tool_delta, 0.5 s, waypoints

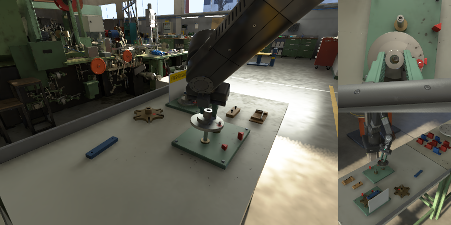R 125 239 504, 20 86 46, 89 4 -46, 29. Base. Camera 376, 0 43 90, 100 1 0

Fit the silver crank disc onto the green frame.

R498501502499501492472 B500500500
